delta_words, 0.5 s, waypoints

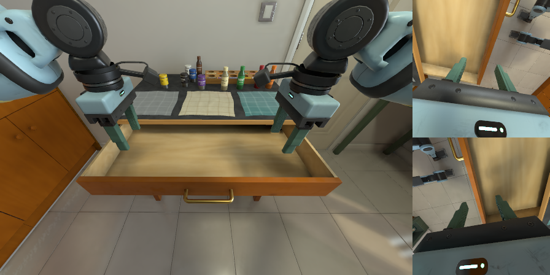R 183 223 247, -2 100 0, 0 0 100, 63. L -189 222 257, 0 100 0, 3 0 -100, 65. Base. Head 0 42. Camera 1185, 0 67 74, 100 0 0

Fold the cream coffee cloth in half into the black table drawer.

R right 8 up 5 away 4 tipright 1 L left 2 up 2 near 1 cw 2
